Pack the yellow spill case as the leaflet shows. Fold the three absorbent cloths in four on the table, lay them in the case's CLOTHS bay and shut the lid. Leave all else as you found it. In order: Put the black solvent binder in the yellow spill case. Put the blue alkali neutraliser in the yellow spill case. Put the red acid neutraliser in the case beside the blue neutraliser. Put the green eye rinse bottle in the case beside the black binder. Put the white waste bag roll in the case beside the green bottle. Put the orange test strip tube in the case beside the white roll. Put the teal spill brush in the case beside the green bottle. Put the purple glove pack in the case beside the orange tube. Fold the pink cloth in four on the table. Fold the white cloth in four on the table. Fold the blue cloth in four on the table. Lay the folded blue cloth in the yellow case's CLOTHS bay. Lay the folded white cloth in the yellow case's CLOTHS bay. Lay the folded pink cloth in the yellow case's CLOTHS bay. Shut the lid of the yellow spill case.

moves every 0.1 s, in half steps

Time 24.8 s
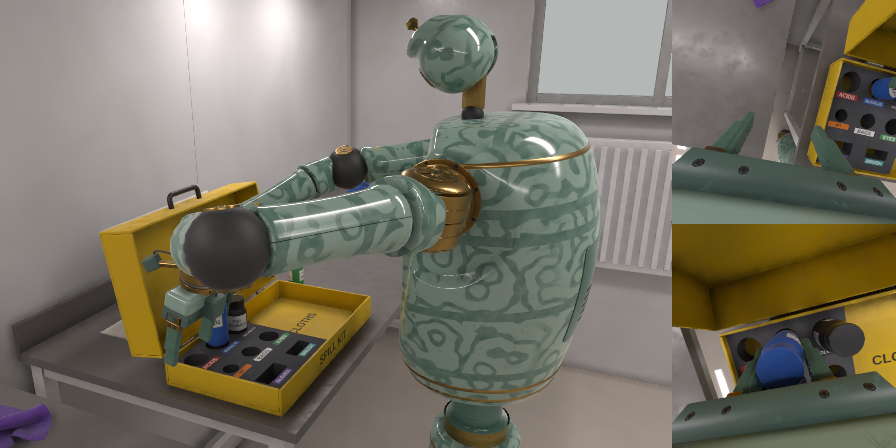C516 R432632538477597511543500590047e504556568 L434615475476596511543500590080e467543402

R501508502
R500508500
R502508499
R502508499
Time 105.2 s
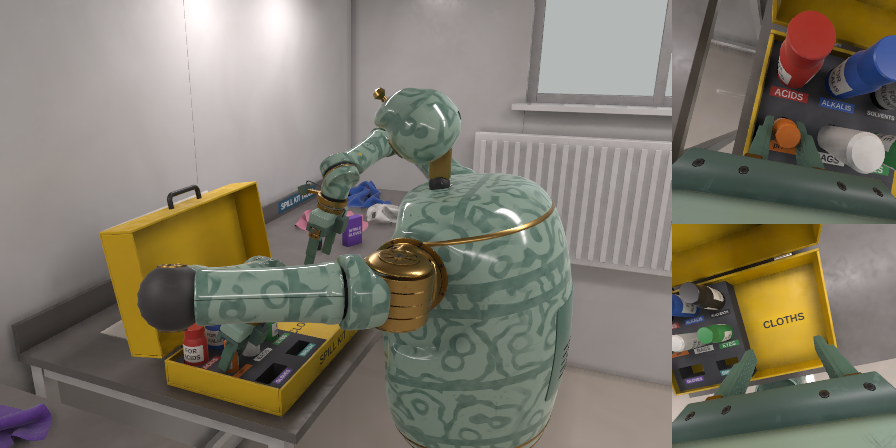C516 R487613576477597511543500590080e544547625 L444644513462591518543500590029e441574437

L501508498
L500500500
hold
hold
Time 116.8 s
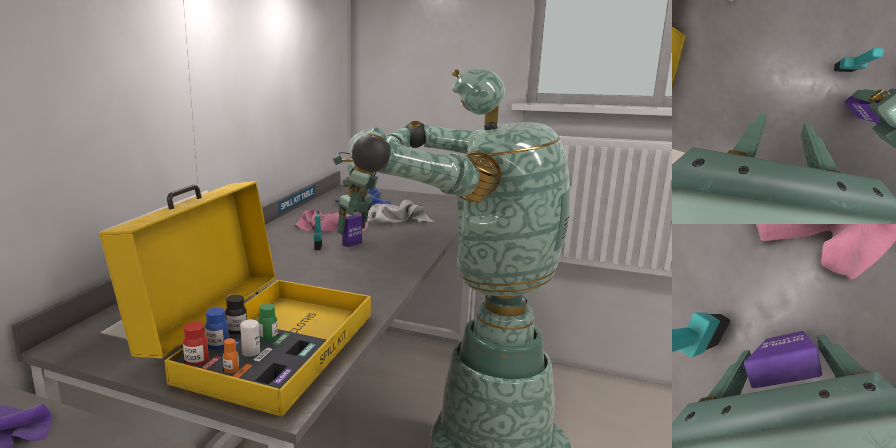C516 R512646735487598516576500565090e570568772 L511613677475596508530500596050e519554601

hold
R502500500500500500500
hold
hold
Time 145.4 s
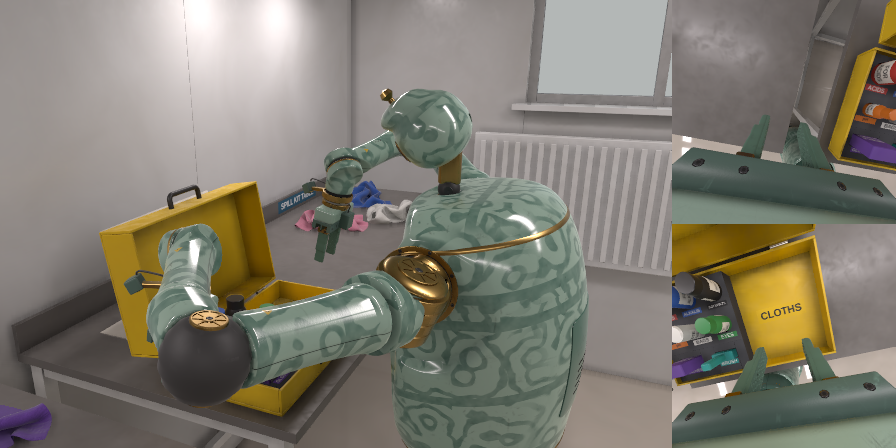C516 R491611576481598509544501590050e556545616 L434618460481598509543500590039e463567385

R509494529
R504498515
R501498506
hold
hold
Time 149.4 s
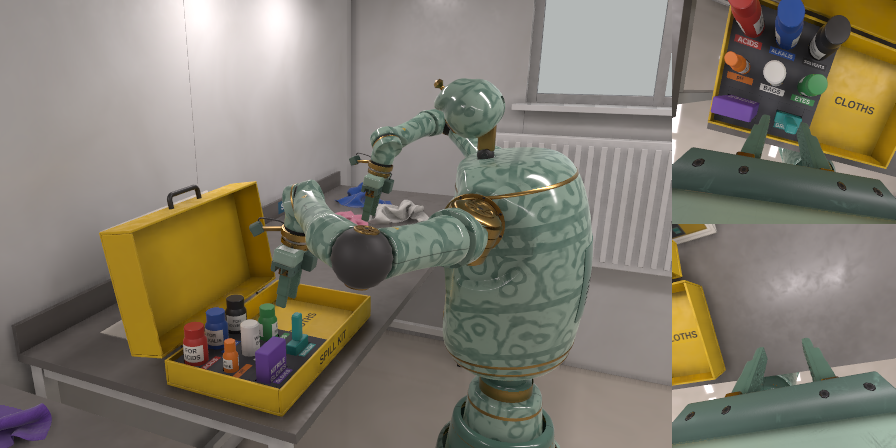C516 R522610655480598508537500593050e585546696 L473618532480598508536500593039e506567457

B500434507
B500434507
B500434508
B500434508
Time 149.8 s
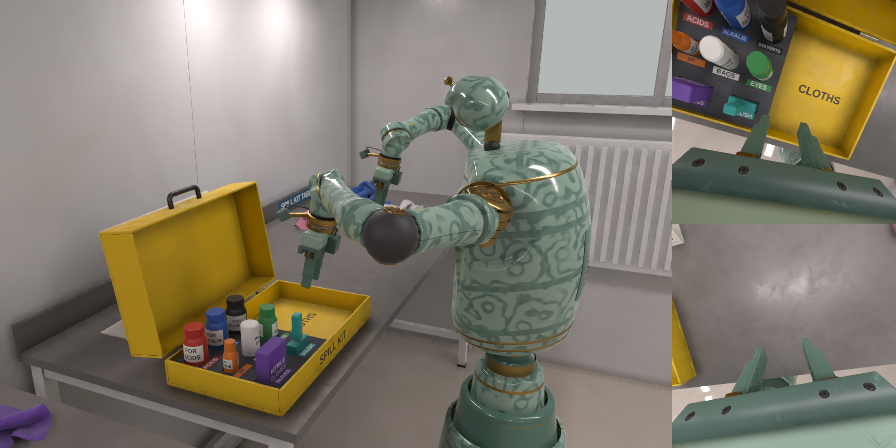C516 R531610680480598507535500594050e593546722 L484618556480598507534500594039e519567481

B500432508
B500434508
B500434508
B501434508
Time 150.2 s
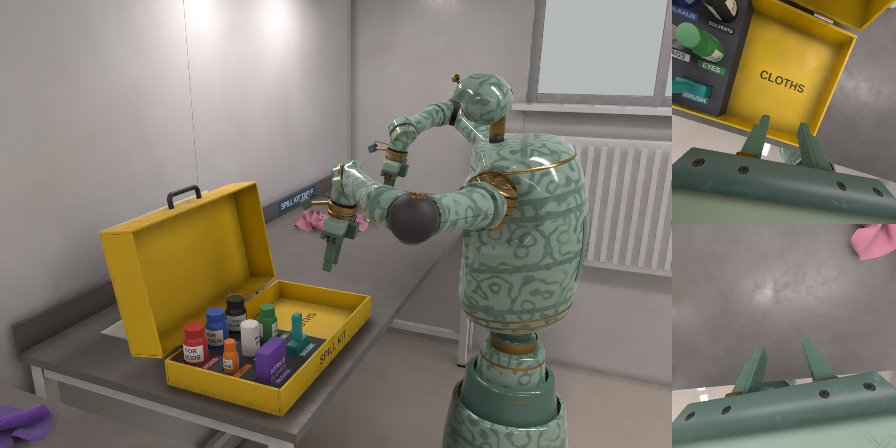C516 R539610705480598507533500594050e600546749 L495618580480598507532500595039e532567506

B501435508
R500500500 B500435507
B500437507
B500438507
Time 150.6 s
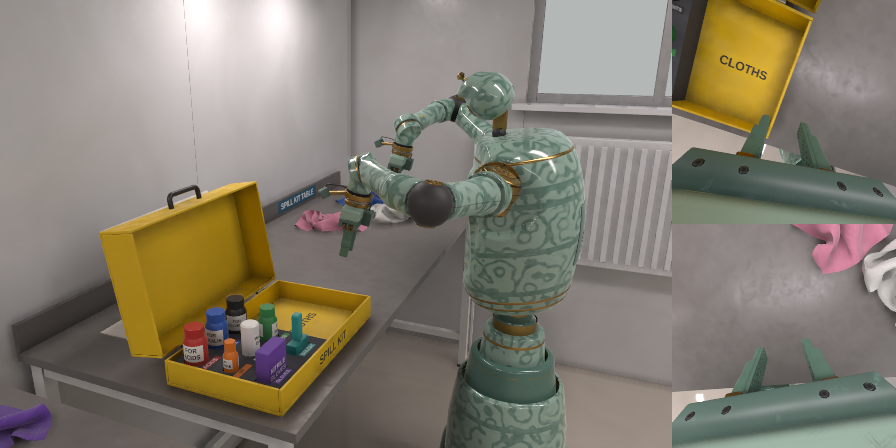C516 R546610730480598506531500595050e606546775 L505618604480598506530500596039e544567531

B500440507
B500441507
B500442507
B500445506
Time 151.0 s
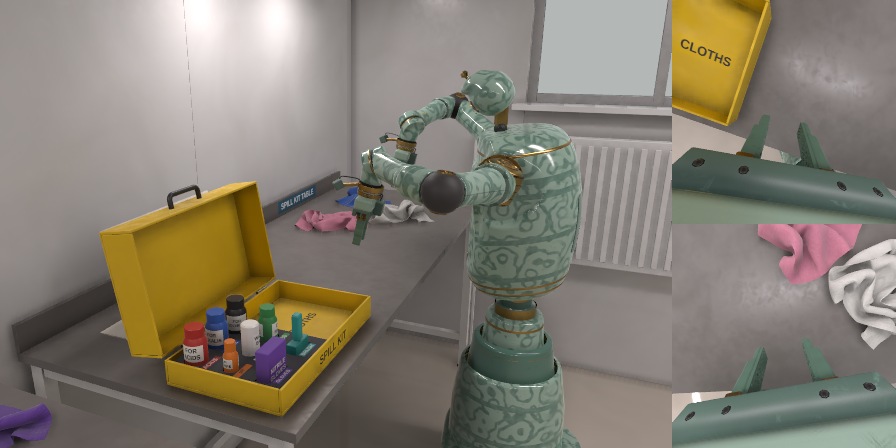C516 R552610752480598506529500596050e611546799 L514618626480598506528500596039e554567553

B500447506
B500450506
B500453506
B500455506
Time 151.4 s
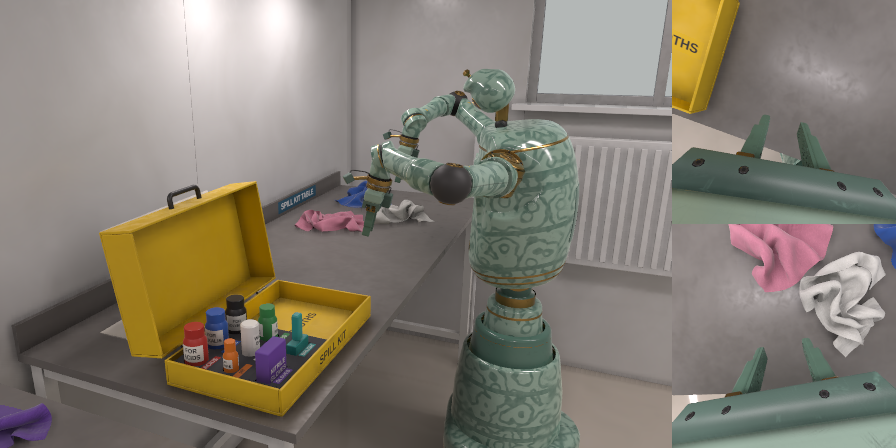C516 R557610771480598506527500596050e615546819 L521618644479598505526500597039e562567573

B500459505
B500461504
B500465504
B500468504
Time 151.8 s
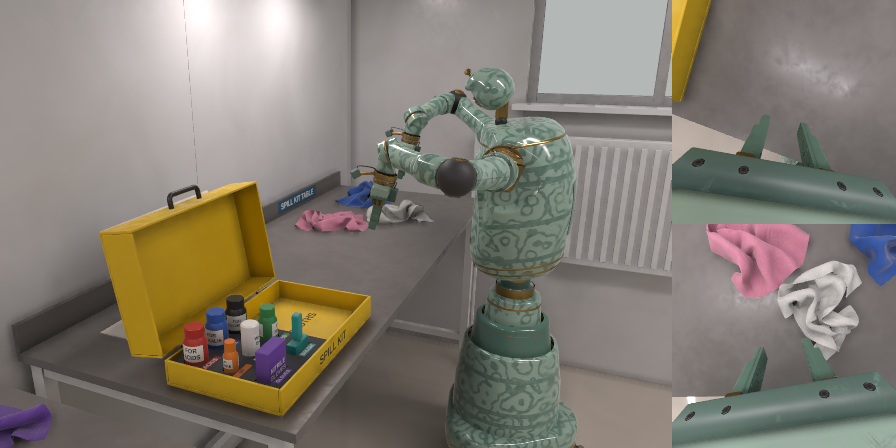C516 R560610786479598505526500597050e618546835 L526618658479598505525500597039e568567588

B500471503
B500475503
B500478503
B500482502
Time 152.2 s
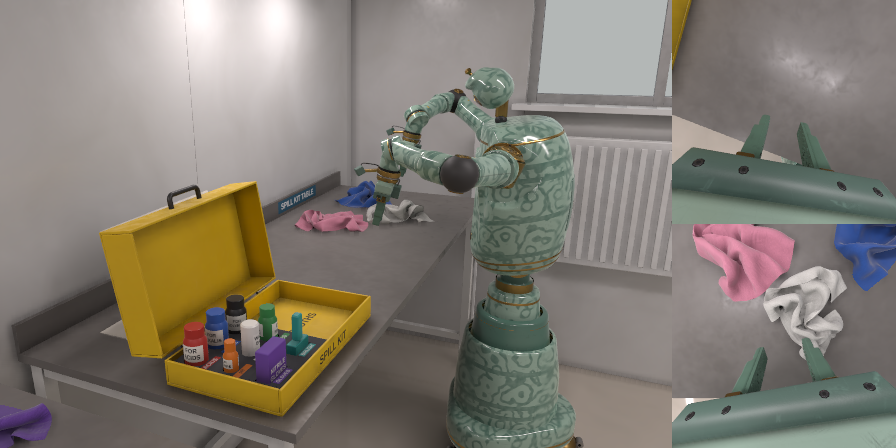C516 R562610795479598505525500597050e620546846 L529618667479598505524500597039e573567598

B500486501
B500490501
B500493501
hold
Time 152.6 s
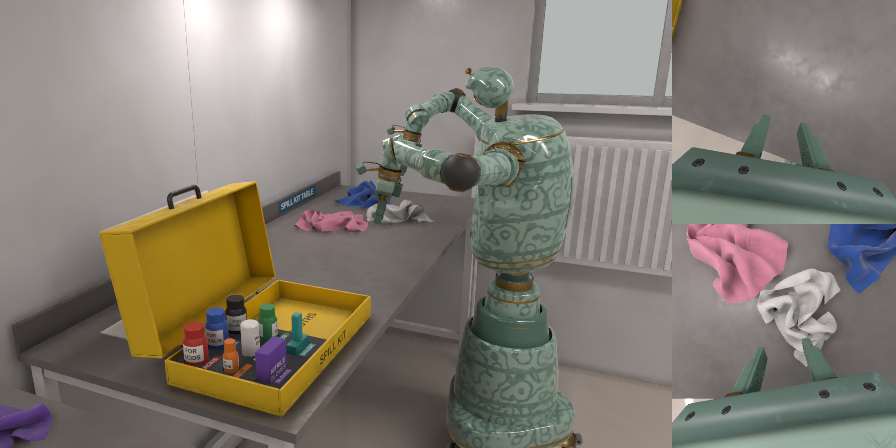C516 R563610799479598505525500597050e620546850 L530618670479598505524500597039e574567603

hold
hold
hold
hold
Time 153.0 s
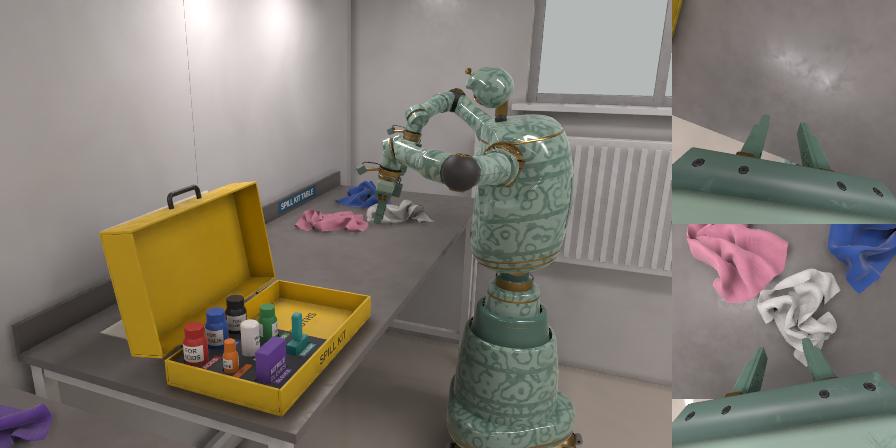C516 R563610799479598505525500597050e620546850 L530618670479598505524500597039e574567603

R495502503500502500500 L500502515500506500500
R485506508500504498500 L497504530498514499500
R476510512497508497500 L497506546498520499500
R473512515497510497500 L496508559498524499500
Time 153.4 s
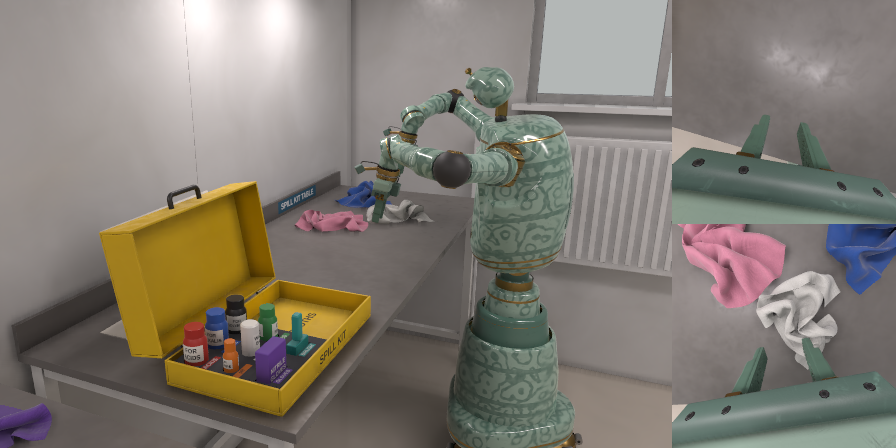C516 R559612801481598505529501596050e619547850 L529619678481598506534501594039e569565607

R471514516500510498500 L496508565498528499500
R469516516500510498497 L496508565495530497500
R467514517497510497500 L495508567495530497500
R466514519497512497500 L495508569498530499500
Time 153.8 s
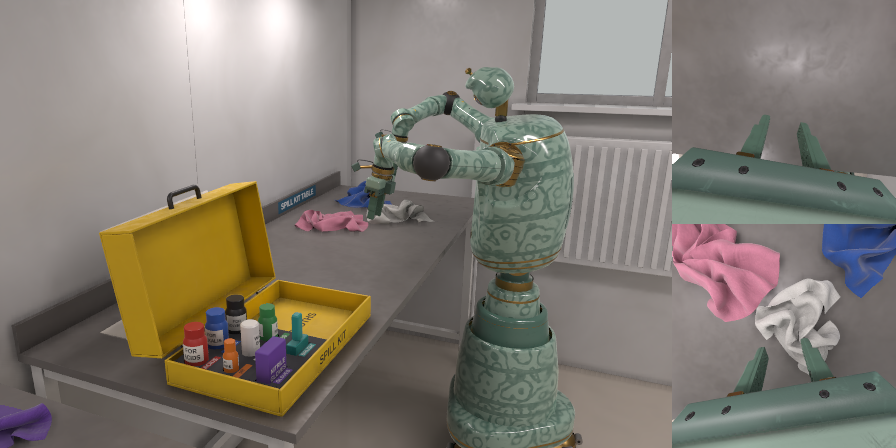C516 R552615804485599505536501593047e615549849 L528621692484599506554504584039e559563618

R465514517497512497500 L496510567498530499500
R467514517498510499500 L496510567498530499500
R467514517500510498500 L495508567497530497500
R467514517499510496500 L497508569497530497500
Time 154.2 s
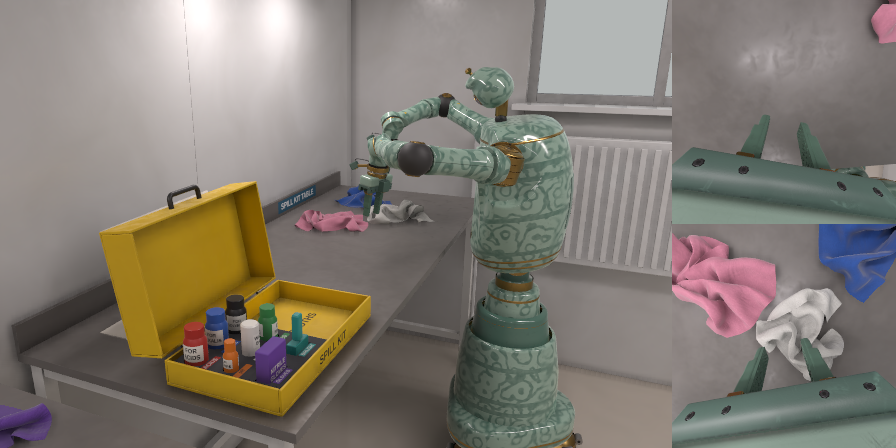C516 R544619808488599505544501590047e610551847 L527623707488599506572504569039e550563631

R467514517497510497500 L496510567498530499500
R467514517498512499497 L495510567498530499500
R467514517498512499500 L496508567498528499500
R467514517499510496500 L496508567498530499500
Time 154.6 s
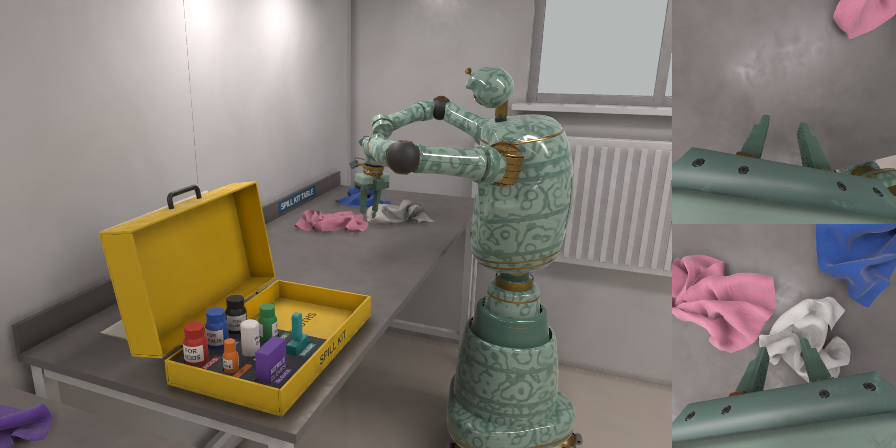C516 R537622812491599504551502586044e605553845 L526626722491599506586504552039e544565645

R469514516499510496500 L496508565498530499500
R467514517498512499500 L496508567498530499500
R467514517498510499500 L496510567498530499500
R467514517497510497500 L495510567498530499500
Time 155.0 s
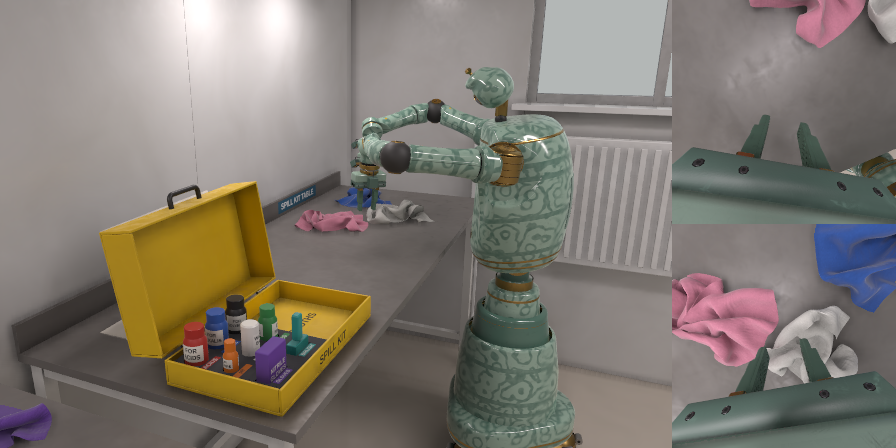C516 R530626816494600503558502582044e600556841 L525628737495600505595503530039e541568660

R467514517499512496500 L494508566498528499500
R467514515500510498497 L496508565496528499500
R469514516498510499500 L496510565496530499500
R467514517498510499500 L495508567498530499500
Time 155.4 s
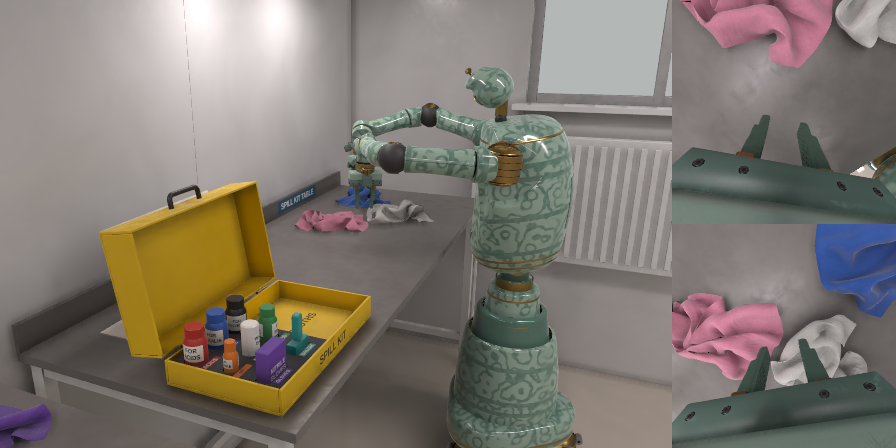C516 R522629819496600501564501577041e594559837 L524630751498600503600502509039e541571677

R467514517499512496500 L494508566498530499500
R469514514499512496500 L495510563498528499500
R470512514500510498500 L496508557498526499500
R476510512498508499500 L496506549498522500500
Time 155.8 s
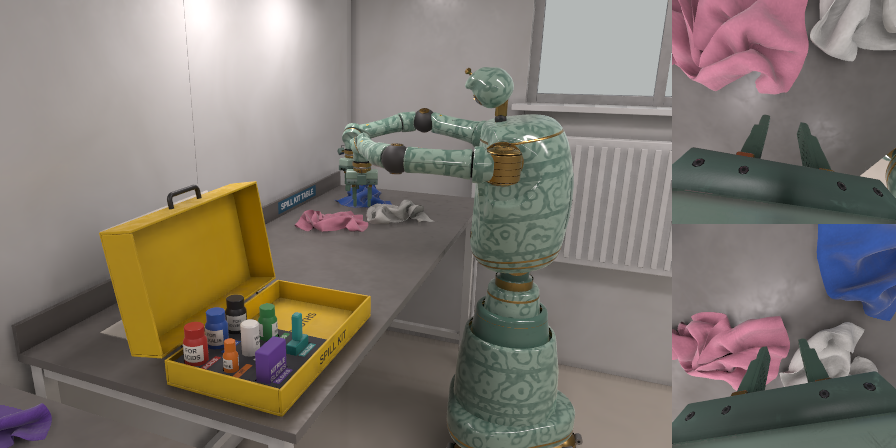C516 R515632823500600500570500571041e587563831 L523632764501600500599500488039e545575693

R482506509 L497504536498516500500
R489506505500504500500 L498502525500512500500
R495502503 L499500513
hold
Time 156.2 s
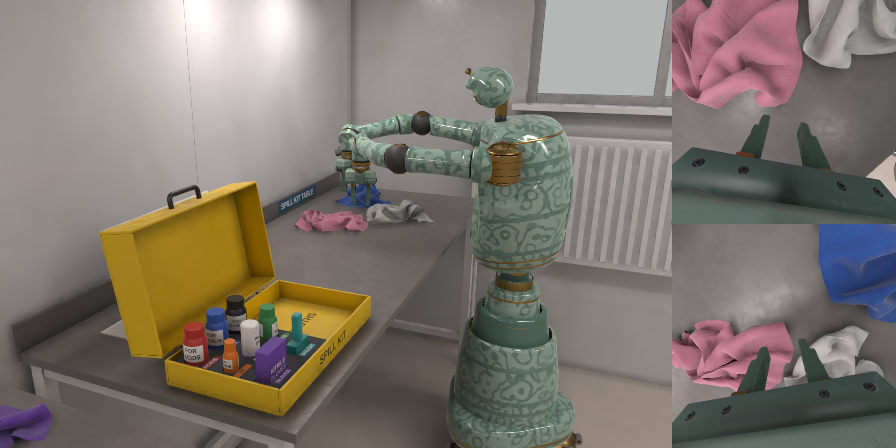C516 R513633824500600500572500569041e585566828 L523633769501600500598499481039e548577701

hold
L490500501500506502500
L480502501500512502500
L471506501500520500500
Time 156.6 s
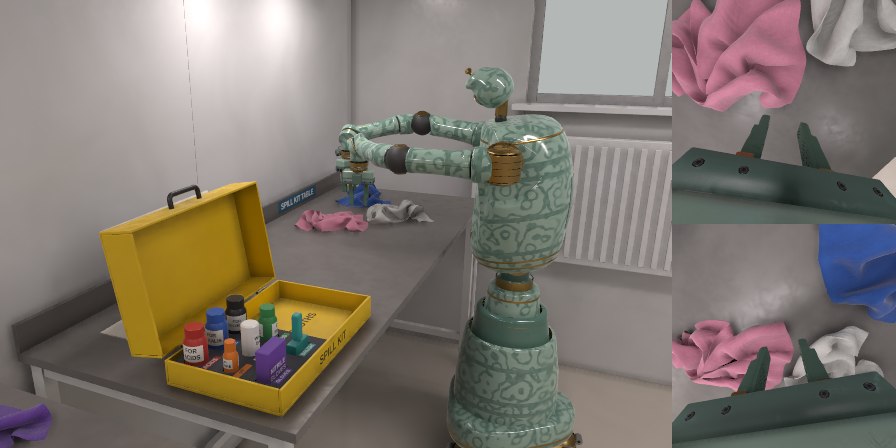C516 R513633824500600500572500569041e585566828 L520634769500600500597500475039e549577702

L465506501500524500500
L461508502500526502500
L457508503500528502497
L459508502500528502500
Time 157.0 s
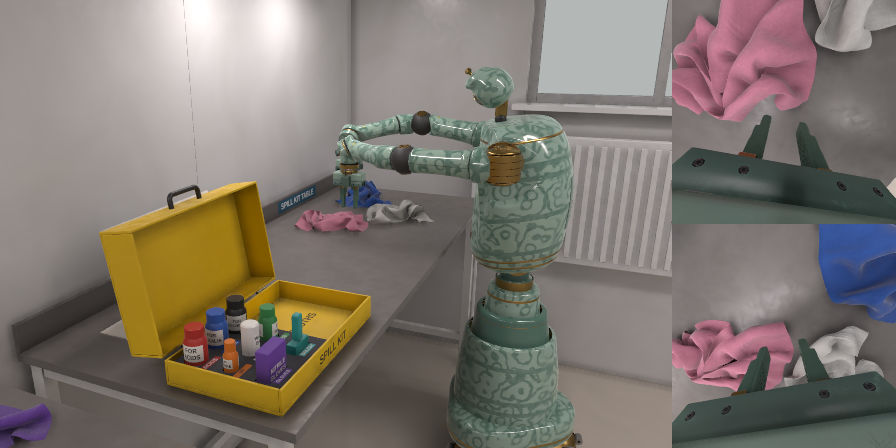C516 R513633824500600500572500569041e585566828 L511635770501600500590499456036e554579711

L473506501500520502500e555494571
L490500501500510502500e538494544
Le514496515
L498498499
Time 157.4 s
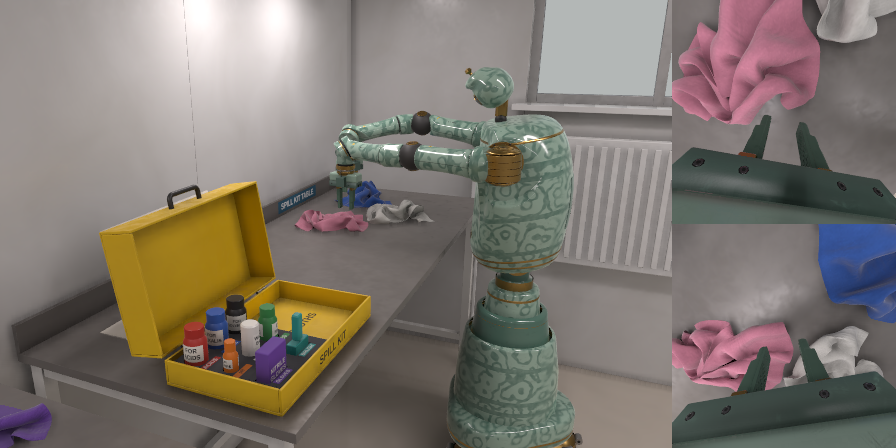C516 R513633824500600500572500569041e585566828 L508636770500600500586500449036e561578720

hold
L502500501500498502497e495504497
L510508506500496500500e475508467
L520518507500494500500e463514452
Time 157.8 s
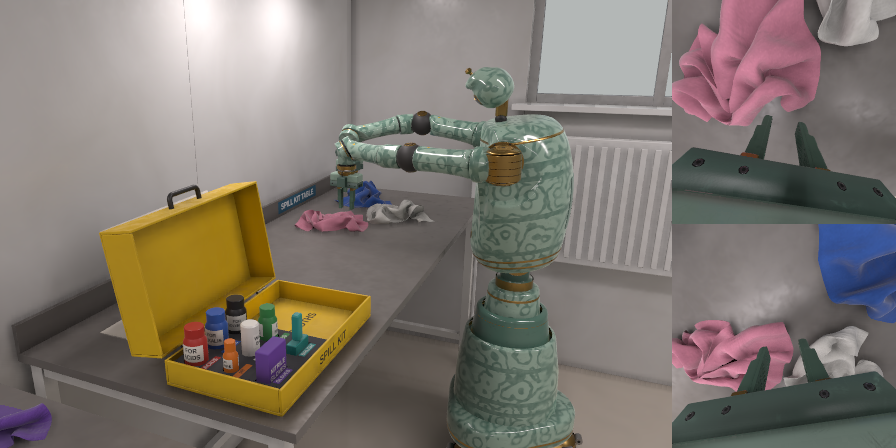C516 R513633824500600500572500569041e585566828 L510637770499600500587501451033e559579717

L533532506500492500500
L542534512500490500500
L545542513500488500500
L538546513500490500500
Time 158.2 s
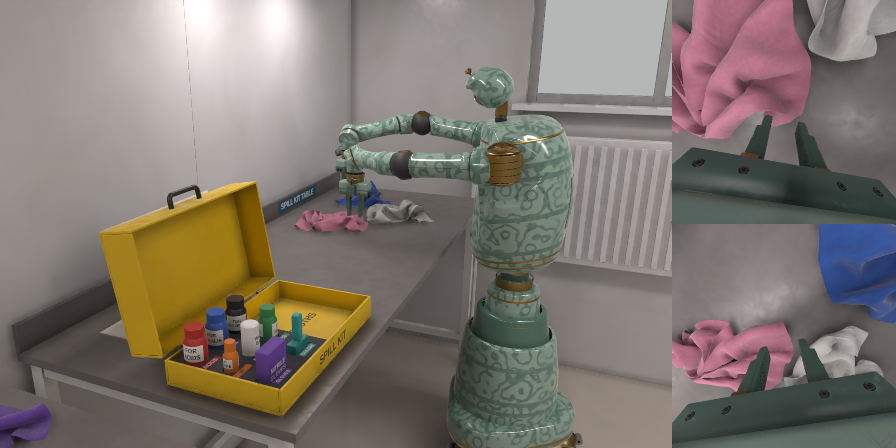C516 R513633824500600500572500569041e585566828 L518646773499600500591501458033e554583710

L525548508500494498500
L511542503
L506536500
L502524500
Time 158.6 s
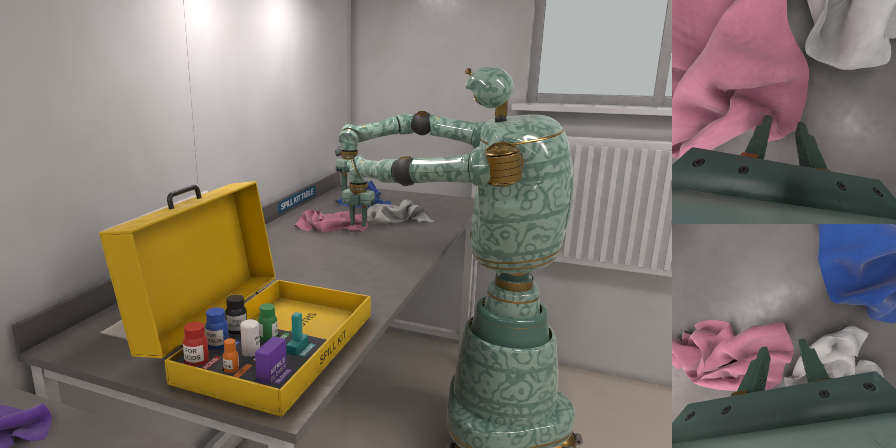C516 R513633824500600500572500569041e585566828 L521655774500600500592500460033e555589711

L501512498
hold
L500500500
hold
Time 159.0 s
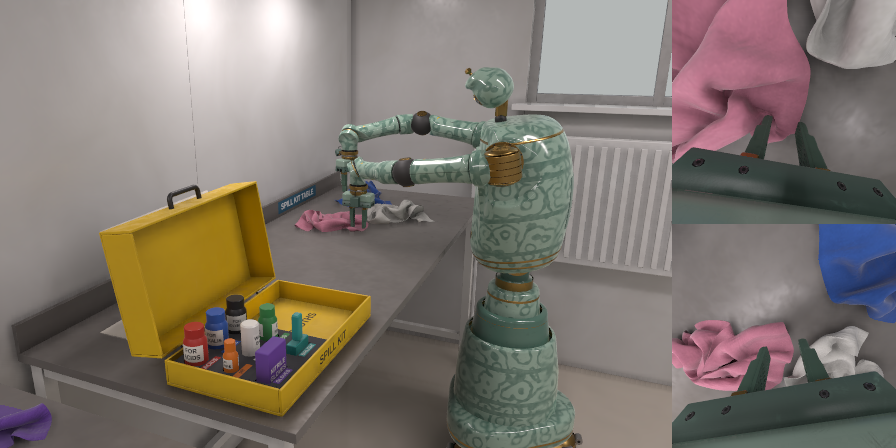C516 R513633824500600500572500569041e585566828 L520656774500600500591500460033e556590711

hold
hold
L500500498
L500502498
L502504500
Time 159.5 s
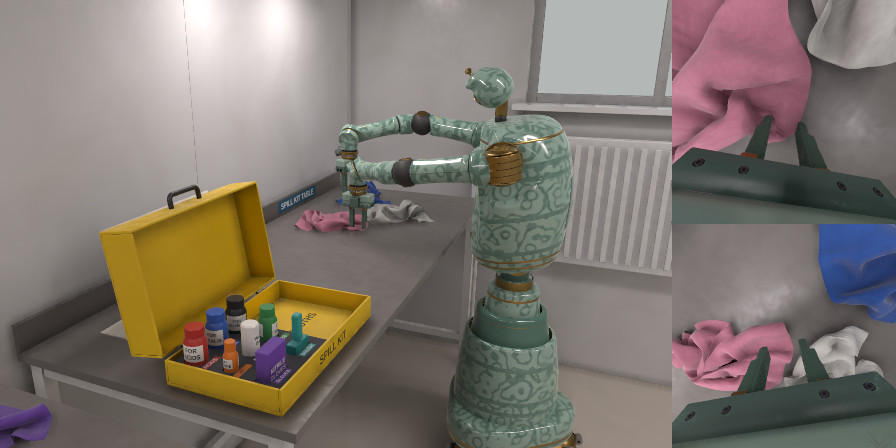C516 R513633824500600500572500569041e585566828 L520656774500600500592500460033e556590711

L502506500
L502506500
L502504500
L502504500
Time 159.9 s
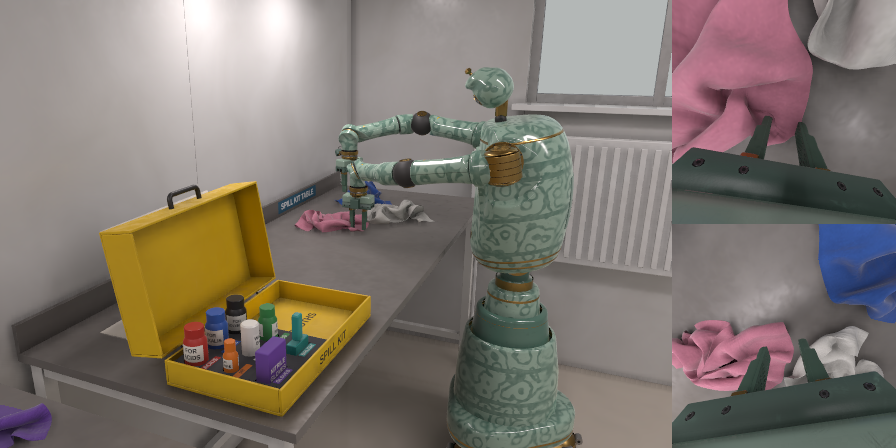C516 R513633824500600500572500569041e585566828 L520657774500600500592500460033e556590712

L502504500500500500497
L500504500500500500497
L500504500
L502504500500500500497
